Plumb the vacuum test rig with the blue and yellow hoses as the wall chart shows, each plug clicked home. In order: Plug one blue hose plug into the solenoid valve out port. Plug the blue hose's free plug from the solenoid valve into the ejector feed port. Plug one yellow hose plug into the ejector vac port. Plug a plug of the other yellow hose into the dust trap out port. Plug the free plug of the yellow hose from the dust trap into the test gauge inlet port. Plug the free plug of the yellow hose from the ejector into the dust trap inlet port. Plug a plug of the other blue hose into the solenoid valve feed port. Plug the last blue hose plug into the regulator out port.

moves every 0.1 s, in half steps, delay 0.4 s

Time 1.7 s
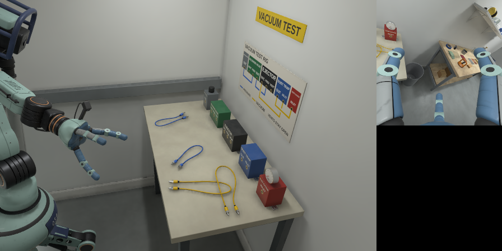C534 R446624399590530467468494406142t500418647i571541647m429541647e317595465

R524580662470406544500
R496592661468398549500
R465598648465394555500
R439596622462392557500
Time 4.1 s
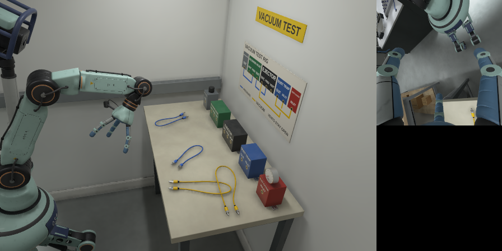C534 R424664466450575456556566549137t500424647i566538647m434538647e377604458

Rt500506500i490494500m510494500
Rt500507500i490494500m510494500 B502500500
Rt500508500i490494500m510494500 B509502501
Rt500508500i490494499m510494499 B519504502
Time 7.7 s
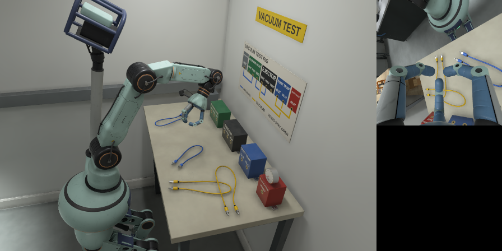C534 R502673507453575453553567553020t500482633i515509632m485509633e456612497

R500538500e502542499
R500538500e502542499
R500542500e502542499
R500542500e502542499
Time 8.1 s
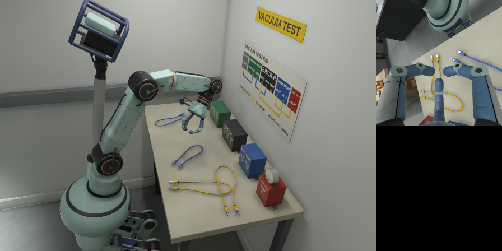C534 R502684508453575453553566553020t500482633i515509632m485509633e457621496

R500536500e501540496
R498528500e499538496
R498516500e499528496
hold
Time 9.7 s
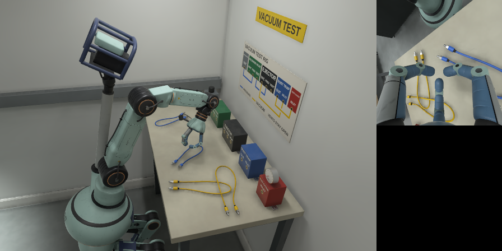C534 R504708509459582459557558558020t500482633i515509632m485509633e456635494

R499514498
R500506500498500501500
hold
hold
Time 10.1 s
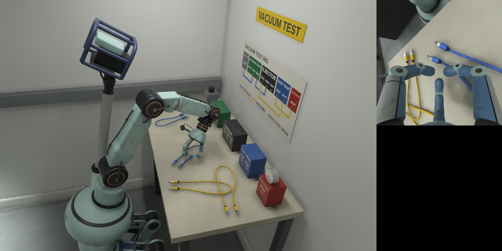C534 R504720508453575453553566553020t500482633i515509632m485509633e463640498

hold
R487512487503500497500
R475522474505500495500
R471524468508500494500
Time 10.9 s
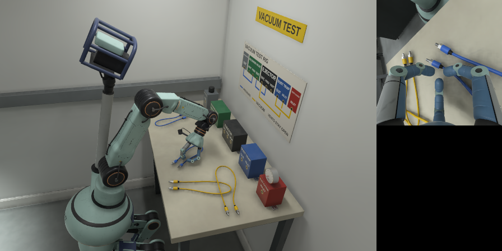C534 R499725503455577455555563555020t500482633i515509632m485509633e459637495

R500514500
R499514498t500501500i496499501m504499501
hold
Rm504501501
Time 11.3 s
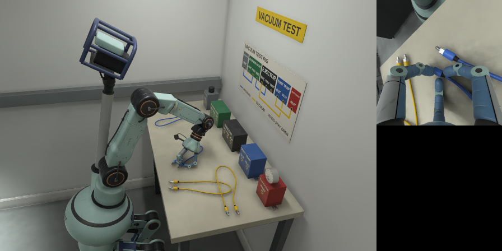C534 R497729501456579457556561556019t500482633i515507632m485507632e458636494

Ri499503501m505501501
Rm505501501
Rm505500501
Rt500503499i495501499m504501498
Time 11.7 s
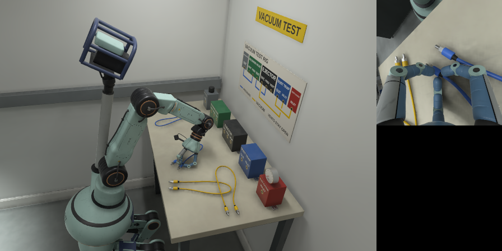C534 R497729501457579457556561556014t500482633i513504632m487504632e458636494

Rt500505498i493500497m506500496
R497506497
R499498498
R499486498t500504498i493499497m507499496
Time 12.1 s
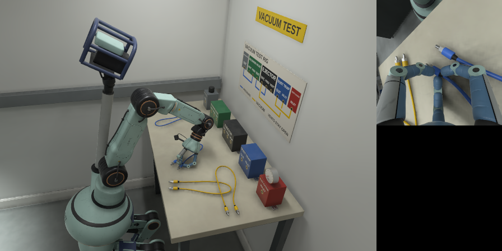C534 R497729501457579457556561556013t500482633i514504632m489503633e458636494

R498472500t500504498i493498496m508498495
R500466500i493497496m507497495
R500466500t500503499i493497496m508497495
R500474500t500503499i492497495m509496494
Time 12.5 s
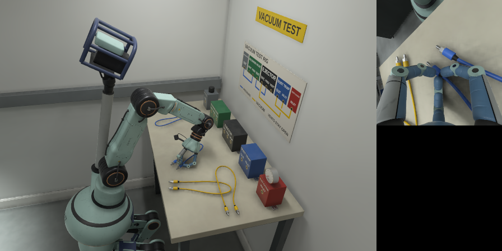C534 R497728501456579457556562556008t500486631i511505631m490504632e457636494

Rt500503499i491497495m510496494
Rt500503499i490497494m511496493
Rt500503499i489497494m511496493
Rt500503499i488497493m512496492
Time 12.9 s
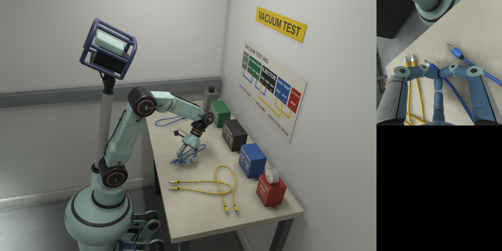C534 R497721501456579457556561556005t500489629i510503631m491503632e454634493

Rt500503499
Rt500504499i487496492m513495491
R501494502i487496491m514495490
R501478504500494500500
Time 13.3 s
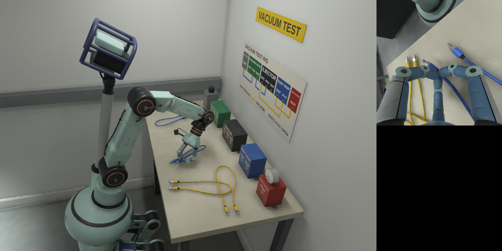C534 R497721501456579457556562556003t500491629i510502632m491502632e455634493

R506466520500482500500t500505498i486495490m515494489
R516462553500466500500
R526468578500452500500i485495489
R527480585500446500500t500506497m516494488
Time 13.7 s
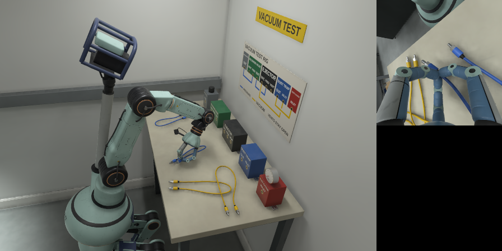C534 R497719501457579456554562557002t500492629i509502632m491502633e454634492

R524490580500444500500i485494488
R521496575500442500500
R520500571500440500500
R520500564500442500500
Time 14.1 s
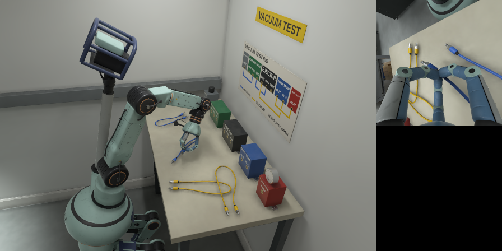C534 R502712516474579444533562571001t500492630i509502633m491502633e455636498

R518500564502442500500i484494488m516493487
R519500560502442500500
R519500560500442500500
R517502560500442498500t500506496
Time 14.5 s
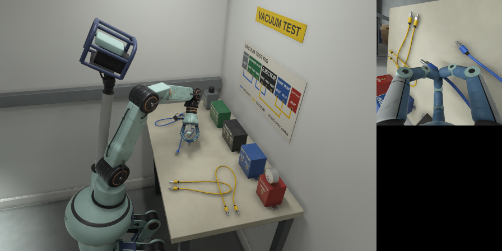C534 R508711531501578438499562578001t500492630i509502633m492502634e455638506

R517502558502442499500
R518500556502442500500
R519500558502442500500
R519500558502440500500
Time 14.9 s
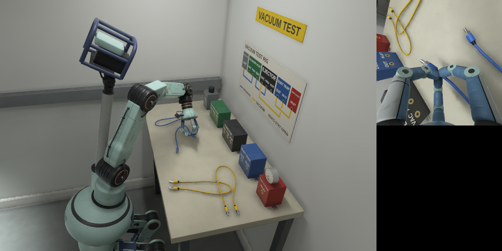C534 R512711545527578444465562570001t500492630i509502633m492502634e452638509

R519500558502440500500
R520500560500442498500
R522502561500442498500
R524504563502442500500
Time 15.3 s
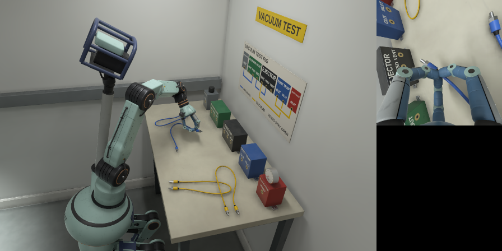C534 R517711558548579461438562548000t500492630i508502633m492502633e450636508

R529506567502442500500
R536510574502440500500
R540518573502444500500
R546530565504452501500
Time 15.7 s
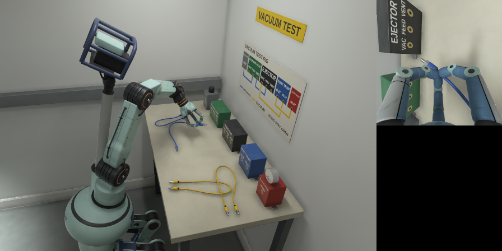C534 R522712573560578485423562517000t500492630i508502633m492502633e449636508

R542534547504464501500
R529526523502480500500
R517516508
R508510502t500505497i486495490m515495489
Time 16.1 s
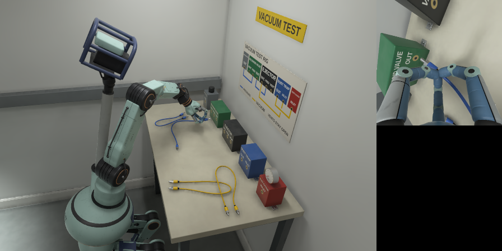C534 R531716590561579511423562485000t500492630i508502633m492502633e453639511

R504506499502500499500
hold
hold
hold
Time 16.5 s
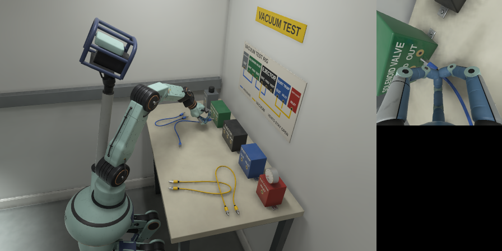C534 R535720593559579517424562478000t500492630i508502633m492502633e455641513

R508496500498508510500
R514494501495512519500
R514496503496508516500
R512498503m515494489
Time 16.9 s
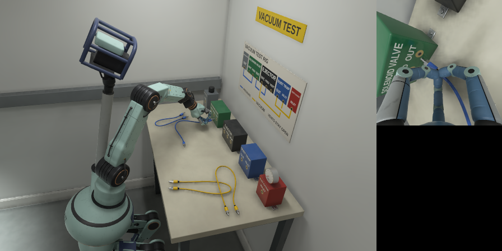C534 R535720593560578518425562478000t500492630i508502633m492502634e455641513

R512500503
R516500504
R519500505t500506496
R525500506t500507496i484493488m517493487
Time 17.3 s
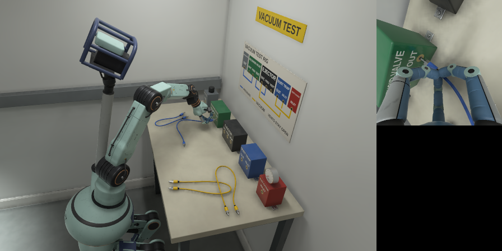C534 R538719593553584512418554482000t500492630i508502633m492502634e458644516

R530500505t500506495
R530500505m518490486
R526500504i483489487
R524502504t500504497
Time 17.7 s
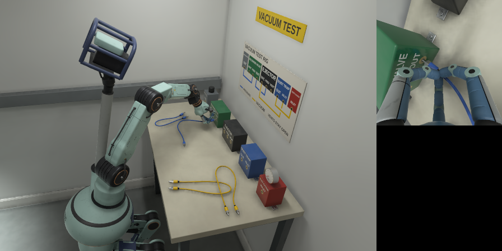C534 R540719594552584512418554481001t500494630i509505633m492504634e460645518

Rm518487485
Rt500503498
hold
hold
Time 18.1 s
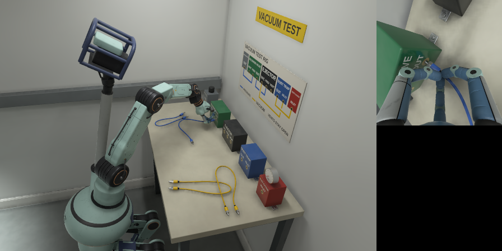C534 R541719595552584512418554481002t500497628i509508634m491508635e460646518

R506504501500500500500
hold
hold
hold
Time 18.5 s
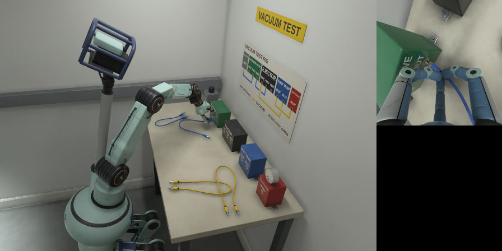C534 R541719595552584512418554481002t500497629i509508634m491508635e460646518

hold
hold
R502502500500500500500
hold
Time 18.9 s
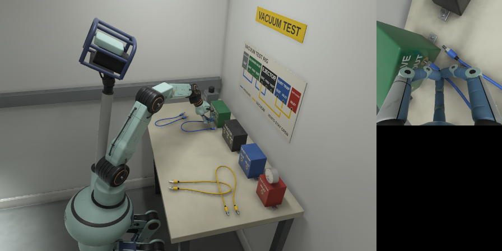C534 R540719594552585512417553481001t500496630i508506634m491506635e460646518

Rt500505496
hold
hold
R500500500
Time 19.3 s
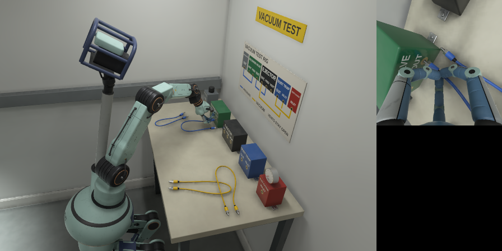C534 R540719594552585512417553481000t500495630i508504634m492504635e460645518

hold
hold
hold
R500500500
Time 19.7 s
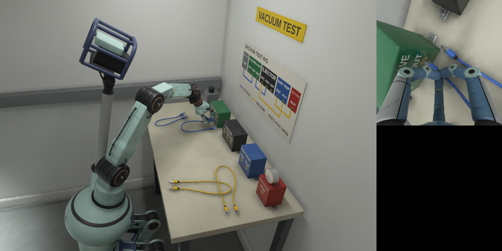C534 R540719594552585512417553481000t500494630i508504634m492504635e460645518

hold
hold
hold
Ri484492487
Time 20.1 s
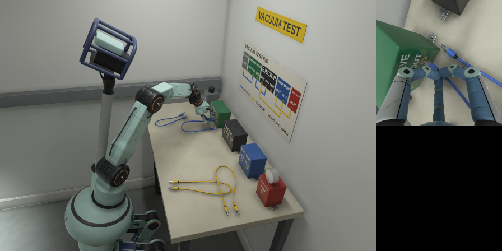C534 R540719594552585512417553481000t500494630i508503634m492503635e459645518

Rt500502498i490496491m511495490
Rt500494501i500502496m500501495
Rt500489503i507505499m493505498
Rt500489503i508506499m492506498
Rt500491503
Rt500493502m497503500
Ri501501500
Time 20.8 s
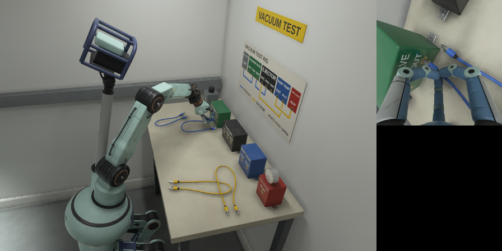C534 R540719594552585512417553481002t500492630i509504632m491503633e459645518

R502502500t500497501
R506502501
R506500501
R500494500t500500501
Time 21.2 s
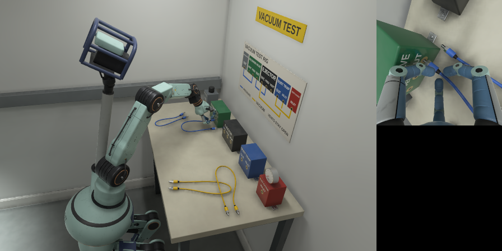C534 R540719594552585512417553481021t500481633i516509632m484509632e459645518

R494484499
R484474496t500502500
R479470495500500498500t500502499
R477464494503500488500t500502499
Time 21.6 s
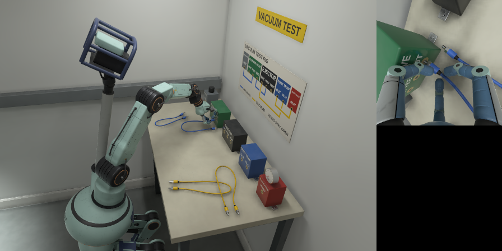C534 R540719595552585512417553481022t500479633i516509632m485509632e460645518

R481468493505498481500
R497492495506498477500
R510514500506500477500
R511518505502500484500
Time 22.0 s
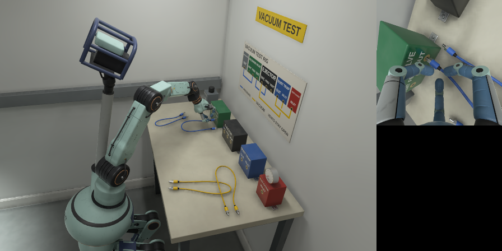C534 R537713594553584512418555482021t500481633i516509632m485509632e456642514

R505510503
R502504500500498498500
hold
hold
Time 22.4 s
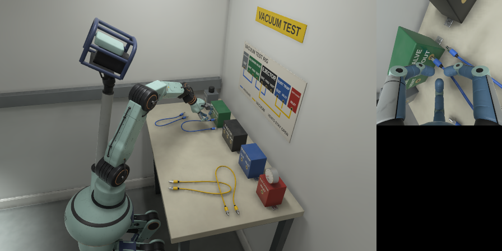C534 R537712593566573516429568483021t500482633i516509632m485509632e454640512

hold
R506506501
R514510501500502498500
R516512504
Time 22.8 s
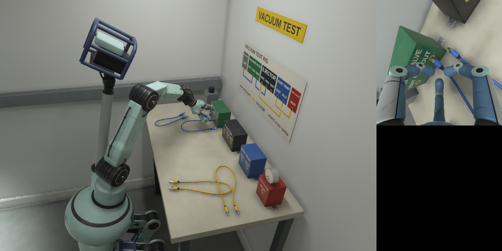C534 R538713594567572517430569483021t500482633i516509632m485509632e454640512

R514512503500500500500
R512516503
R508520502
R504516501
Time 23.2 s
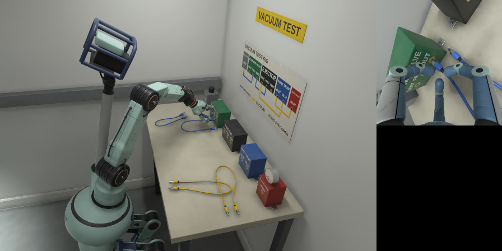C534 R540715594568572516430570484021t500482633i516509632m485509632e455641514

R502508500
hold
hold
Rt500505500i496498500m504498500
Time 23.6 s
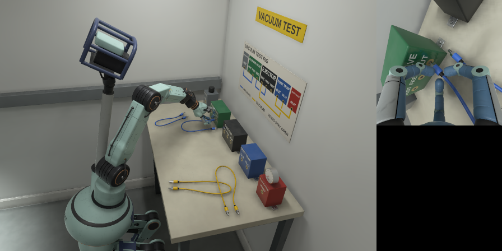C534 R542718594568572516430570483021t500482633i516509632m485509632e457642515

hold
Ri496498500m504498500
Rt500499500i496498500m504497500
Ri496498500m504497500
Ri496497500
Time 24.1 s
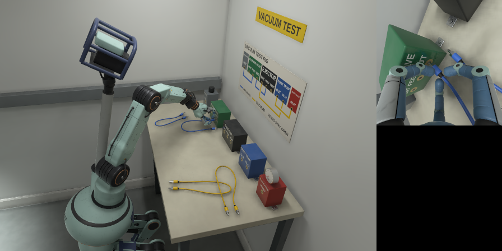C534 R542719594568572516430570483017t500484633i514508632m486509632e457643515

Ri496497500m499500500
Rt500504498i496497497m505497497
Rt500508496i491495493m510495493
Rt500511494i487493489m515492489
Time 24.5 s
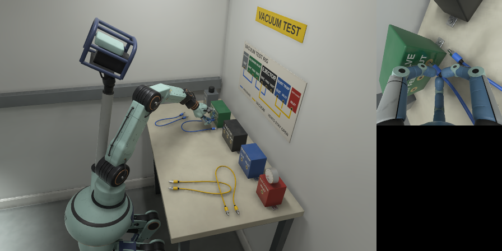C534 R542719595568572516430570483010t500484633i510506633m490506633e457643515

Ri487493489
hold
Rt500504499i486494489m515493489
Ri485494489
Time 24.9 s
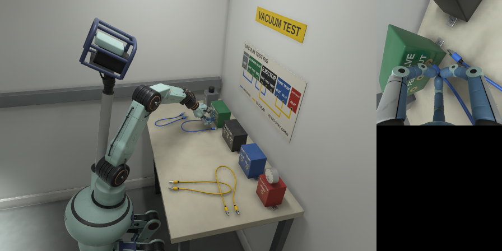C534 R542718594568572516430570483007t500488631i510505633m490505633e457642515

hold
hold
R505494497497496512500i485493489
R507490498494494523500
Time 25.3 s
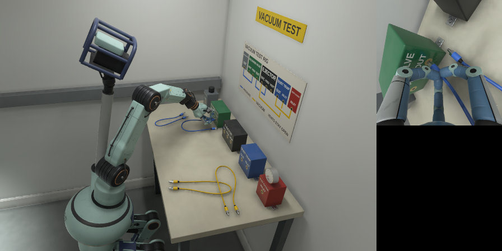C534 R541719594568572516430570483002t500493628i510504632m490504632e457642515

R516492502496494518500
R523498506
R529500507t500504498m516492488
R531502507
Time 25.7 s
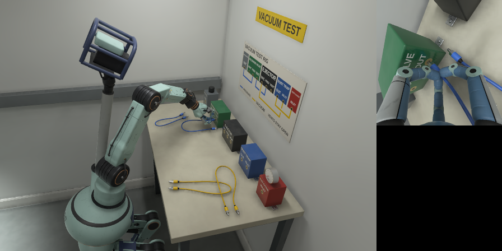C534 R541718594563576516427565481002t500494628i510504633m490504633e457643515

R529504507t500502499
hold
R504502501500500500500i484490489
hold
